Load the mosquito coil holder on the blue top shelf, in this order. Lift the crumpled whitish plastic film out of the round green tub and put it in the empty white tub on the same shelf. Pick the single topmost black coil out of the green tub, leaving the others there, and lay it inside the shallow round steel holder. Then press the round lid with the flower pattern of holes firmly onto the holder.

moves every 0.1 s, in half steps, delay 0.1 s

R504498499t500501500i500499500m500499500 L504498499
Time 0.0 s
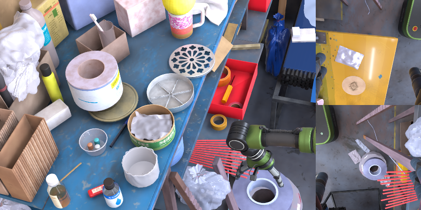C549 R544896492500600500407500535126t500425646i512574647m488574647e604809469 L505896389500600500594500465126t500575645i512426647m488426647e565809366

R499496498497506505500t500509500i500491500m500491500
R492496496493514516500t500512500i500488500m500488500
R485492494488522526500t500511499i500489499m500489499
R478486492484530537500t500510499i500490499m500490499
R471472493480536545500t500511500i500489500m500489500
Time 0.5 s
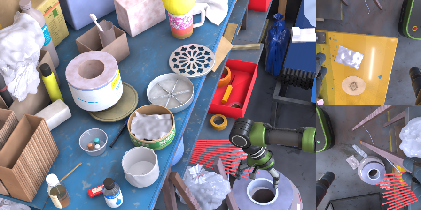C549 R542895491491600496410494543105t500438646i512560647m488560647e608812469 L505896389500600500594500465126t500575645i512426647m488426647e565809366

R464458491477540553500t500512500i500488500m500488500
R458438491475540557500t500512500i500488500m500488500 L503496497
R454420486475540560500t500512500i500488500m500488500
R452400486473538562500t500512500i500488500m500488500
R452384483475538563500t500512500i500488500m500488500
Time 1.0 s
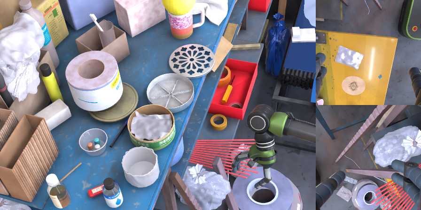C549 R533884489452587488433473569069t500456645i512542647m488542647e623823468 L505896389500600500594500465126t500575645i512426647m488426647e565809366

R449366483473536564500t500512500i500488500m500488500
R451354481473536564500t500512500i500488500m500488500
R451344481472534563500t500511500i500489500m500489500
R452340480470532561500t500507498i500495499m500495499
R452338480471530558500t500503500i500497500m500497500
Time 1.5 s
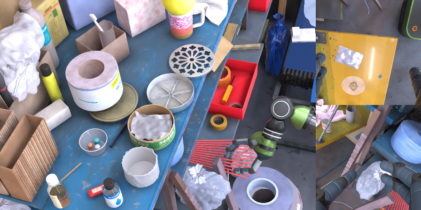C549 R521855486417555492468466588034t500474645i512525647m488525647e635830464 L505896389500600500594500465126t500575645i512426647m488426647e565809366

R452336483469528557500t500506499i500496499m500496499
R450336484468528555500t500513496i500489497m500489497
R448336488467528554500t500503500i500497500m500497500
R445338491464528554500t500496501i500502501m500502501
R441338495461530551500t500493503
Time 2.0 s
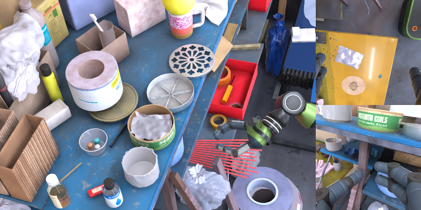C549 R510820483402519503499481598019t500483644i512518645m488518645e638831461 L505896389500600500594500465126t500575645i512426647m488426647e565809366

R435342500456532550500
R429344502452532548500
R423352507449534545500
R415364511445536541500
R411380515443538535500
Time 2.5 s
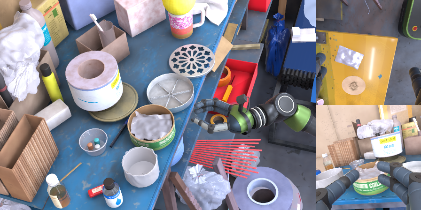C549 R495787484403490524522518596028t500477646i512522646m488522646e630828460 L505896389500600500594500465126t500575645i512426647m488426647e565809366

R405394514440540532500
R404414513440542524500
R404432510438544516500
R421450506447538511500
R447466502461528507500
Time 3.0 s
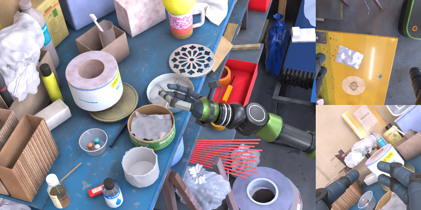C549 R475768488417491555540560569028t500477646i512522646m488522646e611818456 L505896388500600500594500465126t500575645i512426647m488426647e565809366

R470484499474520501500
R480492498480514498500
R486492499482512497500
R486492499482510497500
R484492500483510496500
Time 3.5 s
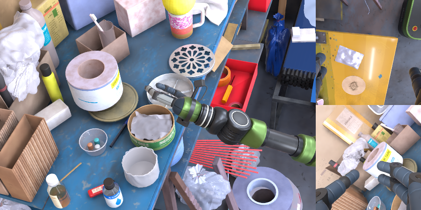C549 R468766489425502566547572551028t500477646i512522646m488522646e600809453 L505896388500600500594500465126t500575645i512426647m488426647e565809366

R484494500482512497500
R475496498471520493500
R466504497456530488500
R466512494443536482500
R474524491438536476500
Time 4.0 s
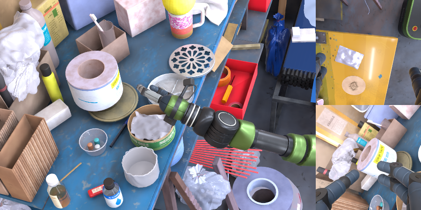C549 R462767489435521574556578528028t500477646i512522646m488522646e592800450 L505896388500600500594500465126t500575645i512426647m488426647e565809366

R490532488437534469500
R501538486438532466500
R515540487437528462500
R525540489435526463500
R534538490434522462500
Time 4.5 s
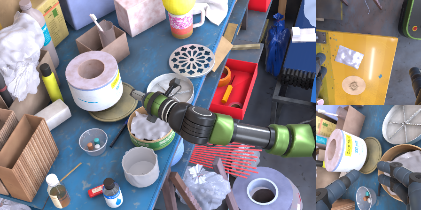C549 R461775486463564567574564479028t500477646i512522646m488522646e579779445 L505896388500600500594500465126t500575645i512426647m488426647e565809366

R542534491434518462500
R547528494434514464500
R550522494432510468500
R547512497436506473500
R546504498441504479500
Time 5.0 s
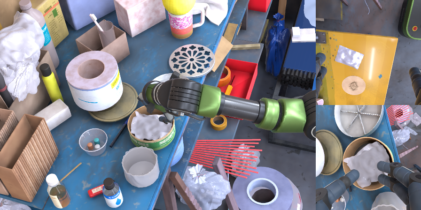C549 R469783484490594531582526448028t500477646i512522646m488522646e574760451 L505896388500600500594500465126t500575645i512426647m488426647e565809366

R540498501450502484500
R533494501460500489500
R523494502474500493500
R514494501485500497500
hold
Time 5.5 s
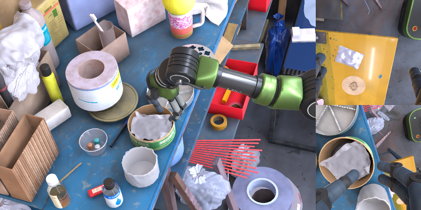C549 R475783483500600502582501443028t500477646i512522646m488522646e573751459 L505896389500600500594500465126t500575645i512426647m488426647e565809366

hold
hold
hold
hold
R508516494t500504499i500498500m500498500
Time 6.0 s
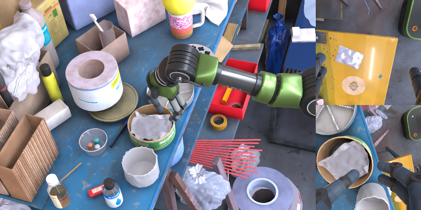C549 R475783483500600500582500443028t500477646i512522646m488522646e573750460 L505896388500600500594500465126t500575645i512426647m488426647e565809366

R508536488t500505499i500496500m500496500
R506558482500498500500t500505500
R506570482t500500501i500499500m500499500
R506572485501498502500t500505498i500496499m500496499
R507566489501498502500t500501500i500498500m500498500
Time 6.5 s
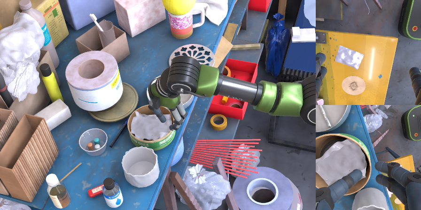C549 R475793481500600500583499444020t500481646i512519646m488519646e574756459 L505896388500600500594500465126t500575645i512426647m488426647e565809366

R508554494t500506498i500497499m500497499
R506540498t500510497i500494498m500494498
R507524499t500501500i500499500m500499500
Rt500494502i500502502m500502502
Ri500503502m500503502
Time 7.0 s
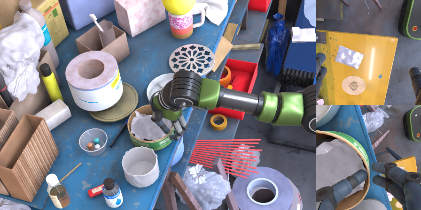C549 R475803480500600500583500445009t500488644i512514645m488514645e575764458 L505896388500600500594500465126t500575645i512426647m488426647e565809366

hold
hold
hold
hold
R508496501
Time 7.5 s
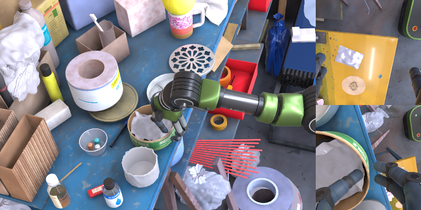C549 R475803480500600500583500444017t500482645i512516647m488516647e575764458 L505896388500600500594500465126t500575645i512426647m488426647e565809366

R510496499
R510496499
hold
hold
hold
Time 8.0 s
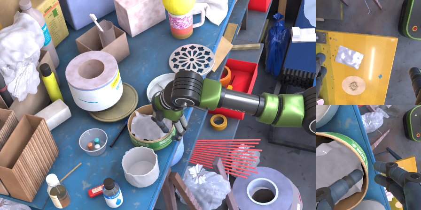C549 R476803480500600500583500444017t500482645i512516647m488516647e575765458 L505896388500600500594500465126t500575645i512426647m488426647e565809366

Rt500505500i500495500m500495500
hold
Rt500505500i500495500m500495500
Rt500505500i500495500m500495500
Rt500505500i500495500m500495500
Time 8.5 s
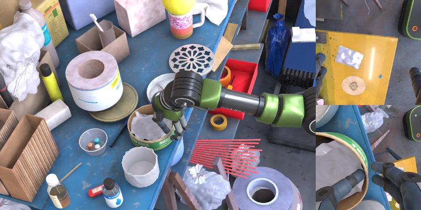C549 R476803480500600500583500444007t500487646i512511647m488511647e575765458 L505896388500600500594500465126t500575645i512426647m488426647e565809366

Rt500499500i500494500m500494500
Rt500501499i500499499m500499499
Rt500505498i500497498m500497498
Rt500511496i500494497m500494497
Rt500513494i500492496m500491496
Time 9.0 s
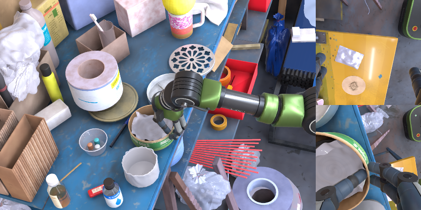C549 R476803480500600500583500444000t500490645i512507646m488507646e575765458 L505896388500600500594500465126t500575645i512426647m488426647e565809366

Rt500511495i500491496
Rt500511495
hold
hold
R507494499
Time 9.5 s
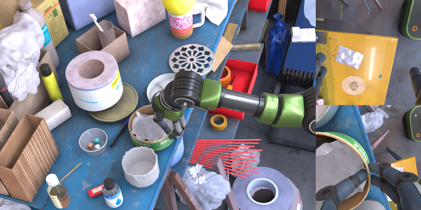C549 R476803480500600500583500444000t500492644i512507646m488507646e575765458 L505896388500600500594500465126t500575645i512426647m488426647e565809366

R507490499
R512490498
R515490496
R523492494
R528492490
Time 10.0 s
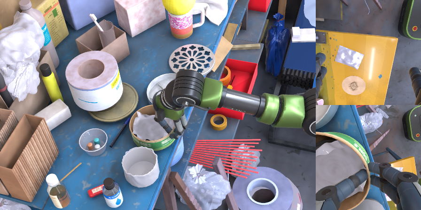C549 R477802479500600500583500444000t500492644i512507646m488507646e576767458 L505896388500600500594500465126t500575645i512426647m488426647e565809366

R534496487
R535496486
R538498486
R537500488
R532502489
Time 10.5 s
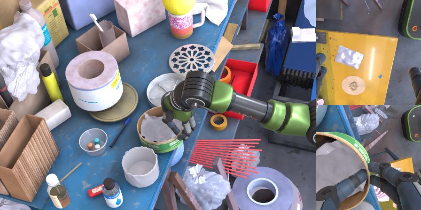C549 R483801477500600500583500444000t500492644i512506646m488507646e579776457 L505896388500600500594500465126t500575645i512426647m488426647e565809366

R526504491
R518504493
R512506495
hold
hold
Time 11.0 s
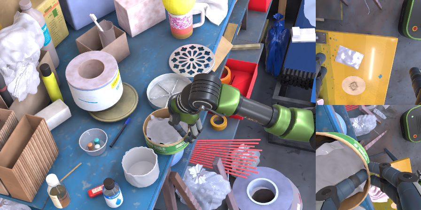C549 R487802475500600500583500444000t500492644i512506646m488507646e581781456 L505896388500600500594500465126t500575645i512426647m488426647e565809366

hold
hold
hold
hold
R503498500
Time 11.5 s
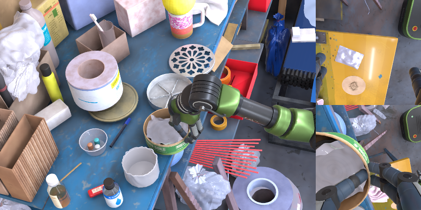C549 R487802475500600500583500444000t500492644i512506646m488507646e581782456 L505896388500600500594500465126t500575645i512426647m488426647e565809366

hold
hold
hold
Rt500506497i500496498m500496498
Rt500501500i500499500m500499500
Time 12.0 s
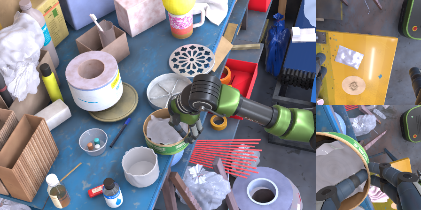C549 R487802475500600500583500444000t500492644i512506646m488507646e581782456 L505896388500600500594500465126t500575645i512426647m488426647e565809366

Rt500498500i500501500m500501500
Rt500497500i500503500m500503500
Rt500496500i500504500m500504500
Rt500492500i500509500m500509500
Rt500484500i500516500m500516500
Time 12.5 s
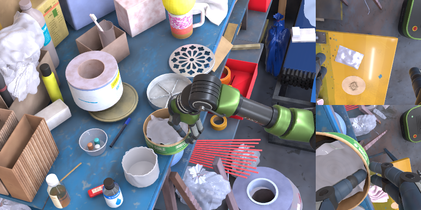C549 R487802475500600500583500444006t500488645i512510646m488510646e581782456 L505896388500600500594500465126t500575645i512426647m488426647e565809366

Rt500478500i500522500m500522500
Rt500479500i500522500m500522500
hold
Rt500493500i500508500m500508500
hold
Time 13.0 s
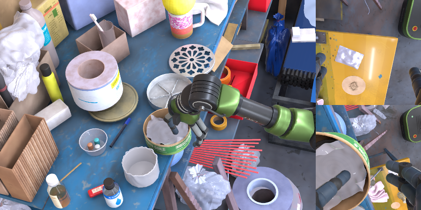C549 R487802475500600500583500444058t500462645i512536646m488537646e581782456 L505896388500600500594500465126t500575645i512426647m488426647e565809366

hold
hold
R503494500
R503486500
R503472500
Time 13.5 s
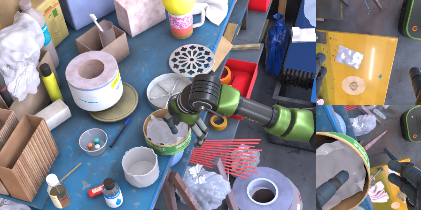C549 R487802475500600500583500444061t500460645i512538646m488538646e581782456 L505896388500600500594500465126t500575645i512426647m488426647e565809366

R501458502500498500500
R491452511
R471456524500500500500
R456468534500502500500
R448480541500504500500
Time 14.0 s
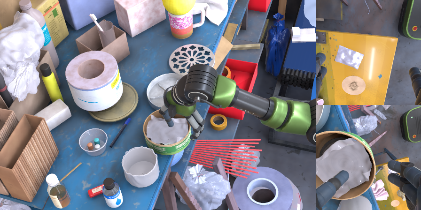C549 R484794477500600500583500445061t500460645i512538646m488538646e578775457 L505896388500600500594500465126t500575645i512426647m488426647e565809366

R453488537
R462492532501504502500
R475494521
R491496511500502503500
R501498504
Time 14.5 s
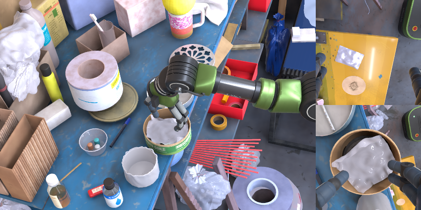C549 R474793484501600500582500443061t500460645i512538646m488538646e574753460 L505896389500600500594500465126t500575645i512426647m488426647e565809366

hold
hold
hold
hold
hold
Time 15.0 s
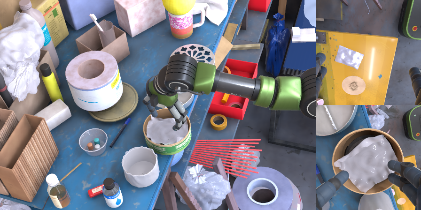C549 R474793484500600500582500443061t500460645i512538646m488538646e573751461 L505896388500600500594500465126t500575645i512426647m488426647e565809366

R512498498
hold
R512498498
hold
hold
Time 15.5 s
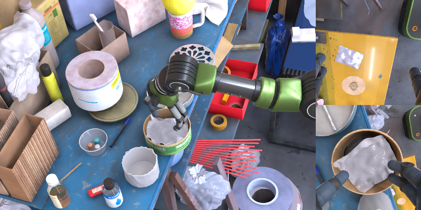C549 R474793484500600500582500443061t500460645i512538646m488538646e573753461 L505896388500600500594500465126t500575645i512426647m488426647e565809366

hold
R505518496
R502538493
R502556493500498497500
R505560496
